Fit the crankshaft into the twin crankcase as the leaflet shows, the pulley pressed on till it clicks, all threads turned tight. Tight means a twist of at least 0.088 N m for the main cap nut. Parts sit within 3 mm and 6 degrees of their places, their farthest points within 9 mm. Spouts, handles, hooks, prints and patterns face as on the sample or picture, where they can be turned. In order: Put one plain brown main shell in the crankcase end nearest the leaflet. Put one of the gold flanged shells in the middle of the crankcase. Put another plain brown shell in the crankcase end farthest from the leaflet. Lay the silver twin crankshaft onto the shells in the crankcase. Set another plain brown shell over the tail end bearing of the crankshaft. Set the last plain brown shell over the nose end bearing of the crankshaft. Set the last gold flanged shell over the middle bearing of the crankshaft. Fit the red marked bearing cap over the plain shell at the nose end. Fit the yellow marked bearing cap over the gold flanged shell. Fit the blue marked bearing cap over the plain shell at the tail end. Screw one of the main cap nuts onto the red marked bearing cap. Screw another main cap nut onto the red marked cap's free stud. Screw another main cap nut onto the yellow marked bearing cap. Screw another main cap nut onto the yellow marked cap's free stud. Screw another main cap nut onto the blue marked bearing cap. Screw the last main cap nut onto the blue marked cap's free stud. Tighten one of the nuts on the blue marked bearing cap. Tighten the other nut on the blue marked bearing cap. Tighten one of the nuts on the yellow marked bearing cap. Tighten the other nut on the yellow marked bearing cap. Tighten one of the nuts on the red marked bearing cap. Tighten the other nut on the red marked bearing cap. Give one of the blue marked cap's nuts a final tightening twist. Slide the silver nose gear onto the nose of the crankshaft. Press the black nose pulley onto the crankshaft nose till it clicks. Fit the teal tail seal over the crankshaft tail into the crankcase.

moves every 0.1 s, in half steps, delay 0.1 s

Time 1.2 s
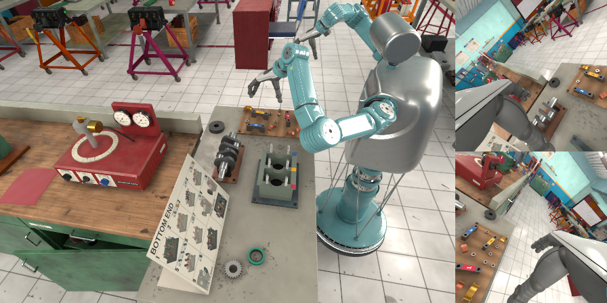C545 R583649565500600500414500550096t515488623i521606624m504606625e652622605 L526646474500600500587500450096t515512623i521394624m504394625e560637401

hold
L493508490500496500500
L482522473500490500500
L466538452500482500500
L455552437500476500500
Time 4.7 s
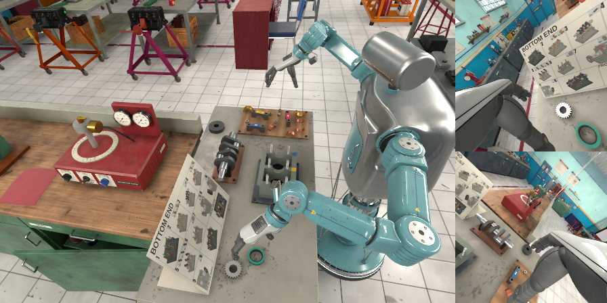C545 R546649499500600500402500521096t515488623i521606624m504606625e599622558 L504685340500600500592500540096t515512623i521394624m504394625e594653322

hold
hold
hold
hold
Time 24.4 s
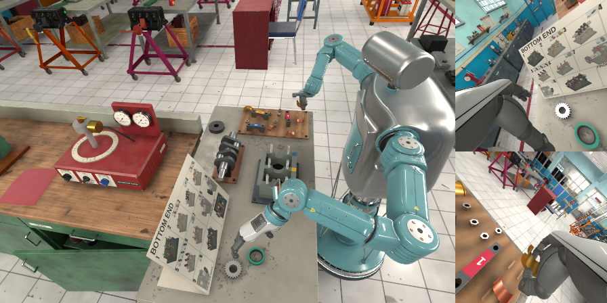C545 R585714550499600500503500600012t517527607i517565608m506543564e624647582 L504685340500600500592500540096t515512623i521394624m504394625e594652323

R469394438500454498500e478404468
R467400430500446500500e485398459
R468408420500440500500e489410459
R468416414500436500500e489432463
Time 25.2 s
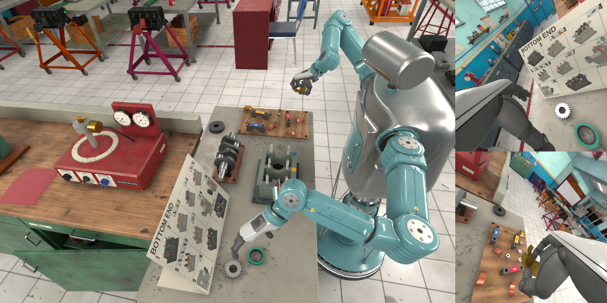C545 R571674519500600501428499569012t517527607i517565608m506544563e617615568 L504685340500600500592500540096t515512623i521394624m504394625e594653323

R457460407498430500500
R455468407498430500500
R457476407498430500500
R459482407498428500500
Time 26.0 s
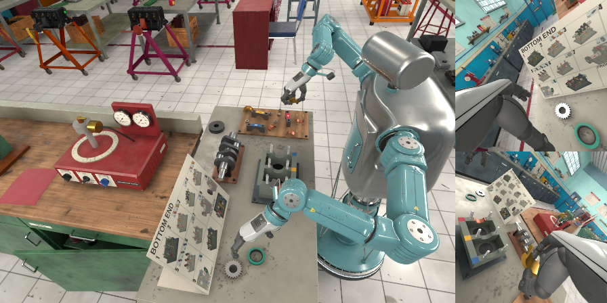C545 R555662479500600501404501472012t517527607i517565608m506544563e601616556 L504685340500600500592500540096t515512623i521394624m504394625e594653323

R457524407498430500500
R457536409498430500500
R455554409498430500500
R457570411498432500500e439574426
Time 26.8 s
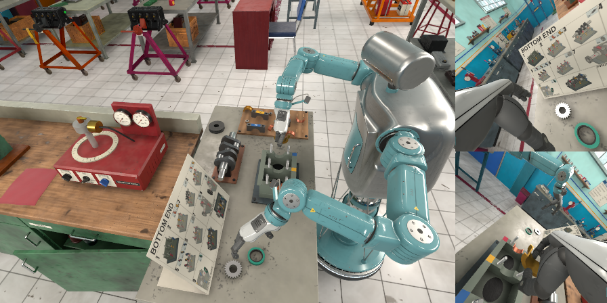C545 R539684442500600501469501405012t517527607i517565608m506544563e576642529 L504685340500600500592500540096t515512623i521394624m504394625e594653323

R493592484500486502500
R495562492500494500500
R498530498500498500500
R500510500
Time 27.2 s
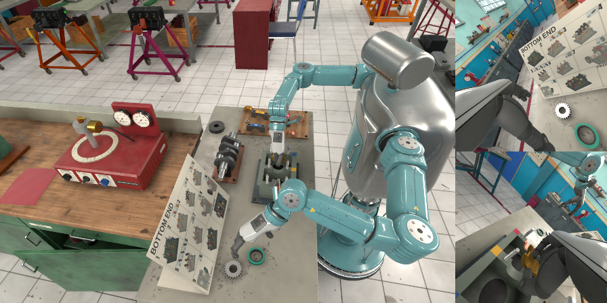C545 R536703437500600500481500402012t517527607i517565608m506544563e573654524 L504685340500600500592500540096t515512623i521394624m504394625e594653323

hold
hold
hold
R500520500500494500500
R502542498502488500500
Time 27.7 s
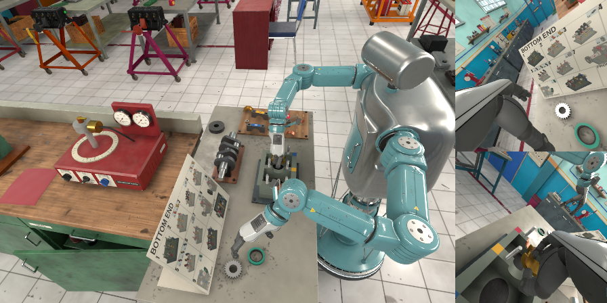C545 R536705437499600500482500402012t517527607i517565608m506544563e573655524 L504685340500600500592500540096t515512623i521394624m504394625e594653323

R502554498
R500554500
R500542500e502520498
R500530500e502510500
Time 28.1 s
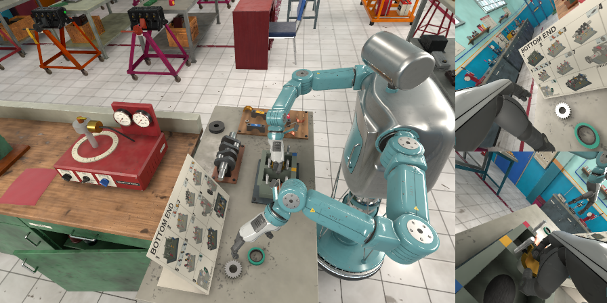C545 R537715437500600501487501401012t517527607i517565608m506544563e573662522 L504685340500600500592500540096t515512623i521394624m504394625e594653323

R502526500e500510496
R502528500e500512496
R500528500
R500526500
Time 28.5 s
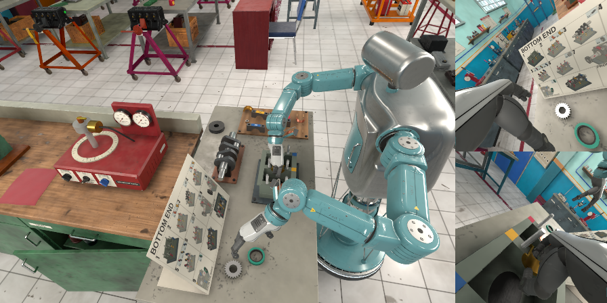C545 R537720437499600501487501401012t517528606i518564607m506544563e574664522 L504685340500600500592500540096t515512623i521394624m504394625e594653323

R500520500
hold
hold
hold
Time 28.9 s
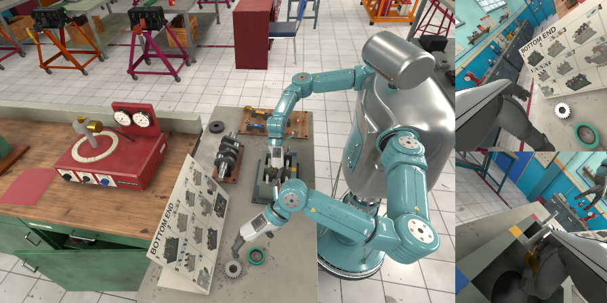C545 R537723437499600501487501401012t517528606i518564607m506545563e574665522 L504685340500600500592500540096t515512623i521394624m504394625e594653323

R498506500
R500502500t500504498i501495499
Rt500501500i500498500
Rt500499500i500501500
hold
Rt499497500i500502500
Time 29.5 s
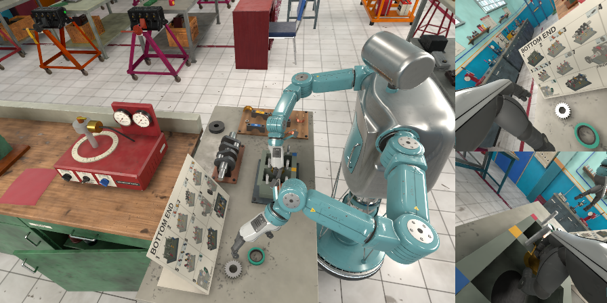C545 R537723437499600501487501401012t518527606i518565607m506545563e574665522 L504685340500600500592500540096t515512623i521394624m504394625e594653323

Rt499497500
Rt499494501i499506500m500500502
R498500500t499495500m500497505
Rt499498500m500499509
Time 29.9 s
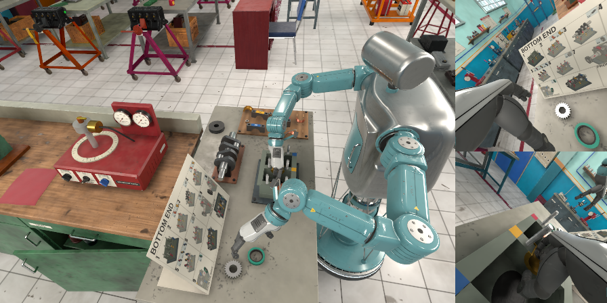C545 R537723437499600501487501401020t517522607i517569607m506544563e574665522 L504685340500600500592500540096t515512623i521394624m504394625e594653323

Ri500502500
Rt500501500m500501507
R498504502500500498500m500501507
Rm500501508
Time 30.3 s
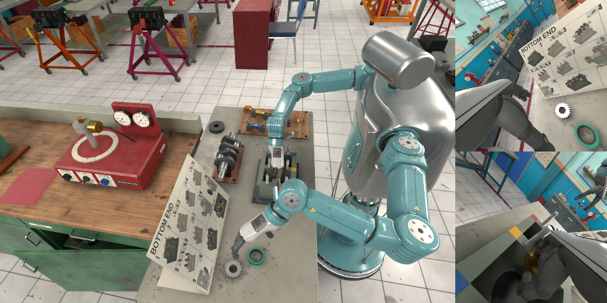C545 R537722437499600501487501401021t516521607i517572607m507543571e574665522 L504685340500600500592500540096t515512623i521394624m504394625e594653323

Rm499502508
Rm499503508
R496506500
R494504500500504496500
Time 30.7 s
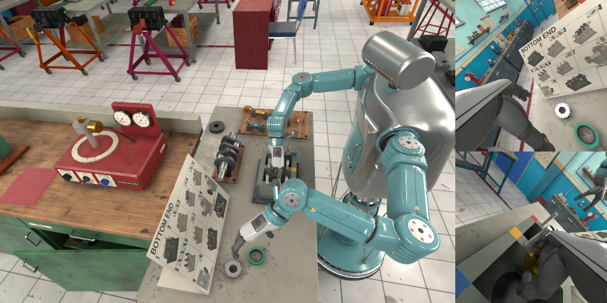C545 R537722437499600500487500401021t516521607i517572607m506543575e574665522 L504685340500600500592500540096t515512623i521394624m504394625e594653323

R494504502499510492500m500502504
R494504502499512492500
R492502505499510492500t501503500i500498500m500501500
Rt501505500i500495501m500500498
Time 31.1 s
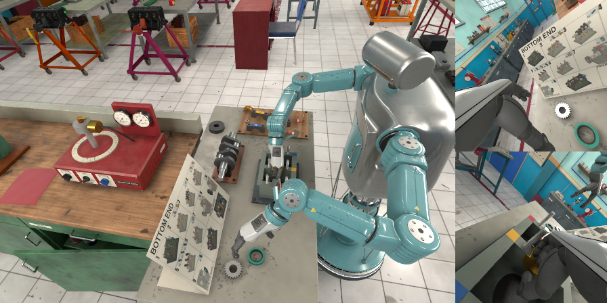C545 R537722437503600499482500402022t516521607i517572607m506544577e574665522 L504685340500600500592500540096t515512623i521394624m504394625e594653323

R492502505500504496500
Ri500495500m500499498
Rt500497500i501494500
Ri501494500
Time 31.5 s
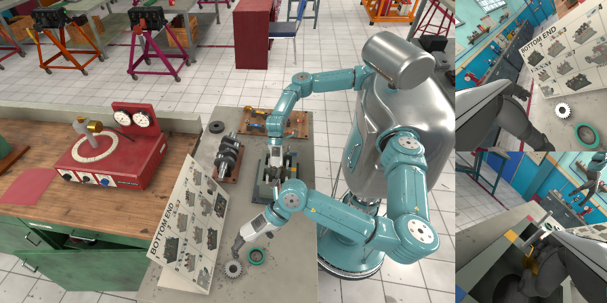C545 R537721437505600499480500402015t517525607i517567608m506544574e574665522 L504685340500600500592500540096t515512623i521394624m504394625e594653323

R494504504502502500500i501495500
R494504504502502504500t500501499i500499499
R494502504503500508500t500505499i500496498m500500499
R494502504503500510500t500509498i501493496m500500497
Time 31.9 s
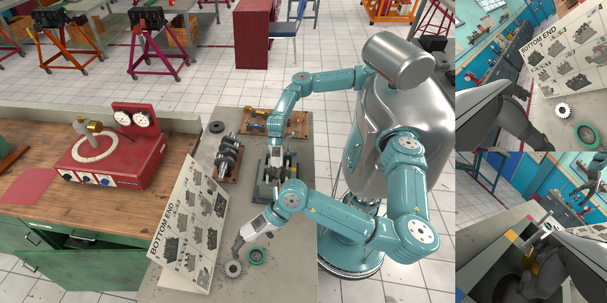C545 R537721437503600500480500402016t517522607i518563608m506543573e574665522 L504685340500600500592500540096t515512623i521394624m504394625e594653323

R494502504503502512500t501510497i502490495
R494502504503502512500m500500497
R494500504501500512500t501510497i502489496m500500497
R494500504501500512500m500500497
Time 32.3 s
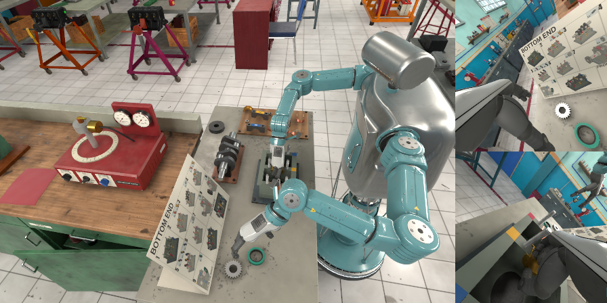C545 R536722437494600502480501402011t518527606i518563607m506544570e574663523 L504685340500600500592500540096t515512623i521394624m504394625e594653323

R494502502503500510500m500500497
R494502502502500506500t499509496m500500497
Rt499506497i501491496
Rt499502499i500497499m500500501
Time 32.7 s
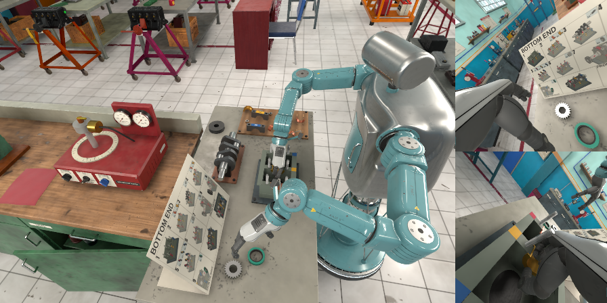C545 R536721437488599503480500402011t519528607i518563608m506544566e574662524 L504685340500600500592500540096t515512623i521394624m504394625e594653323

Rt500499500i500501500
Rt499498500
Rt499497500i500501500
Rt499497500i500502499
Rt499494500i499507499m500500502
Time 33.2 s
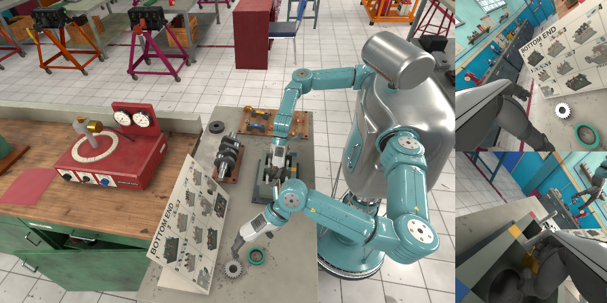C545 R535722437488599503480500402014t518526607i518565608m506543567e574662524 L504685340500600500592500540096t515512623i521394624m504394625e594653323

Rt499494500i499508499m500500503
Rt499498500i499505500m500501505
Rm500501506
R496502502500502500500m500501506
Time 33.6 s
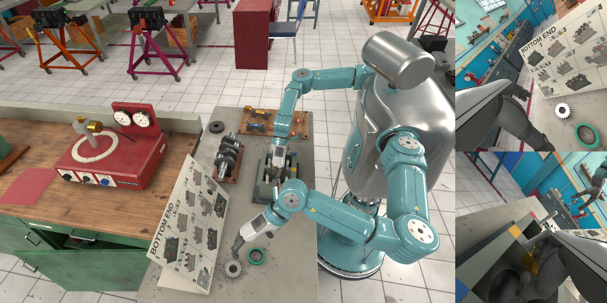C545 R536721437488599503480500402023t517520607i517573607m506543569e574662524 L504685340500600500592500540096t515512623i521394624m504394625e594653323

Rm500501506
Rm500501506
hold
Rm500501505
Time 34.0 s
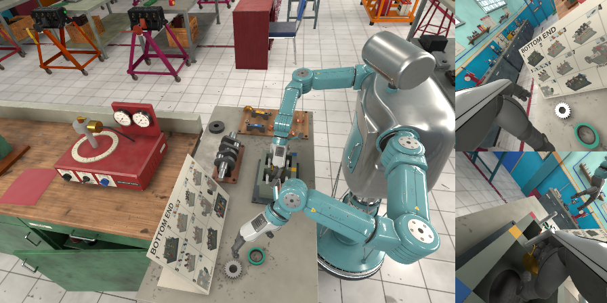C545 R536721437487599503480500402022t517521607i517573608m506543575e574661524 L504685340500600500592500540096t515512623i521394624m504394625e594653323

Rm500501504
R494502500500500494500m500501503
R494502500499502488500
R496500500497502480500
R496500502496500476500m500501502
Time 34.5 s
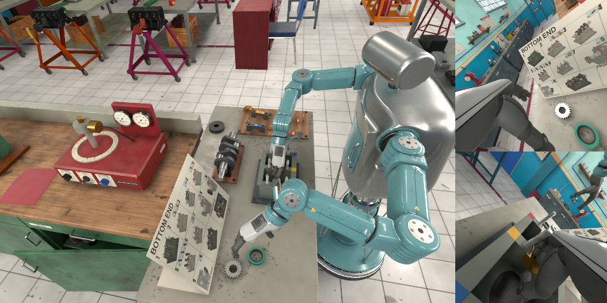C545 R536721437492600502479500402022t517521607i517573608m506543576e574662524 L504685340500600500592500540096t515512623i521394624m504394625e594653323

R494500502497500480500m500501501
R494502502499502486500t500503500i500497500m500501500
R494502502499502492500t500505500i500495500m500500499
Rm500500499
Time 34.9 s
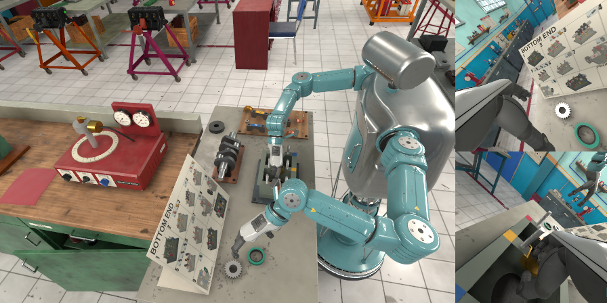C545 R537721437504600499480500402020t517523607i517571608m506544575e574665522 L504685340500600500592500540096t515512623i521394624m504394625e594653323

R496502502i500495500
Rt500498500i501495500e498492498
Rt500497499i501495500
Ri501495500
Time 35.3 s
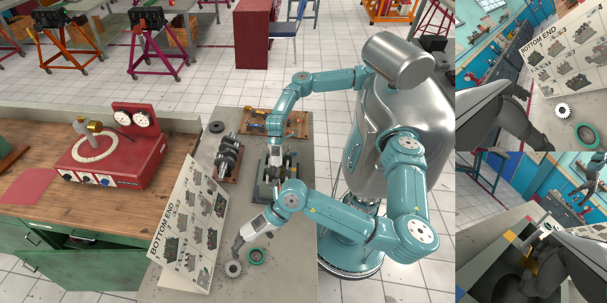C545 R537721437504600499480500402015t517525607i518565608m506544574e574664522 L504685340500600500592500540096t515512623i521394624m504394625e594653323

R494502502500502504500t500501499i500499499
R494500504503502508500t500504499i500498498m500500498
R494500504503500510500t500507499i500496498m500500497
R494500504503500510500i501495498
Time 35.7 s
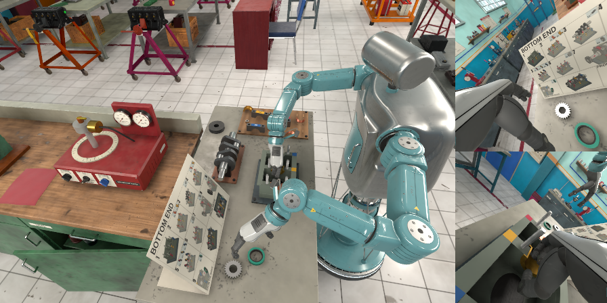C545 R536721437501600500479501402014t517525606i518564607m506543573e574663522 L504685340500600500592500540096t515512623i521394624m504394625e594653323

R494500502501500510500t500506499i501494498m500500497
R494500502501502510500i501493497m500500497
Rm500500497
Rm500500497
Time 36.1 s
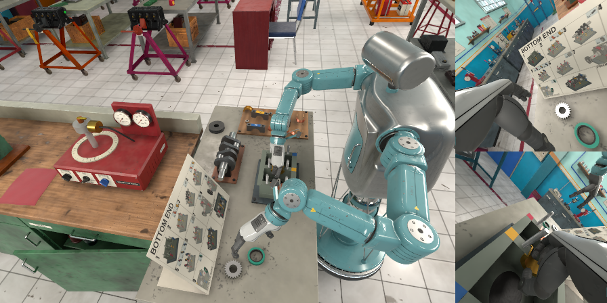C545 R536721437494600501479500402012t518527607i518564608m506544569e574662523 L504685340500600500592500540096t515512623i521394624m504394625e594653323

Rm500500497
hold
Rt499505497m500500497
hold
hold
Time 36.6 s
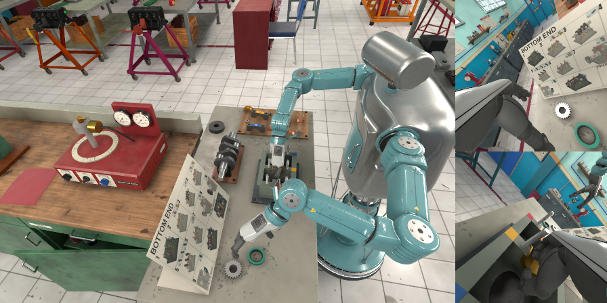C545 R536720437494600501479500402012t518527607i518564608m506544565e574661524 L504685340500600500592500540096t515512623i521394624m504394625e594653323

R498500500m500501498
Rt499504498i501495498m500501499
R500500500t500501499i500498499
Rt500499500i500501500m500499501
Rt500498500i500501500
Rt500497500i500502500
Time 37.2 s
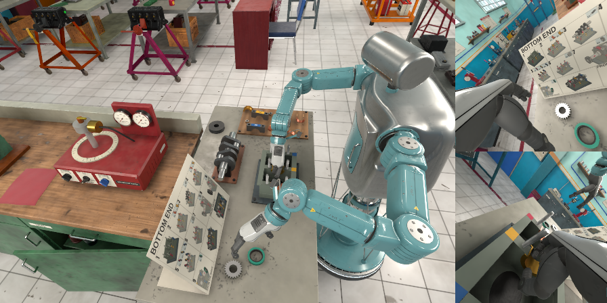C545 R536720437493600501479500402014t518526607i517566608m507544564e574661524 L504685340500600500592500540096t515512623i521394624m504394625e594653323

Rt500497500i500502500
Rt499496500i499504500
Rt499499500i499504500m500500504
Rm500500506
Rm500500506
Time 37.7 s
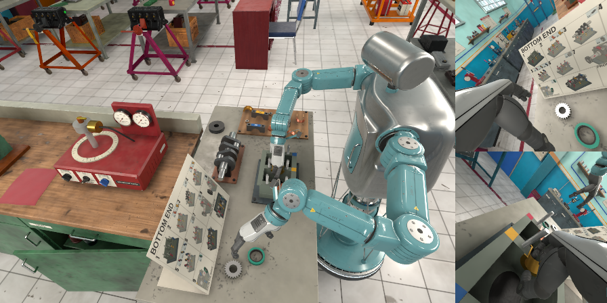C545 R536720437493600501479500402019t517522607i517569608m507543565e574661524 L504685340500600500592500540096t515512623i521394624m504394625e594653323

R500500500500500498500m500500506
R502500500499500492500
R504500500497500486500
R504500500497500484500
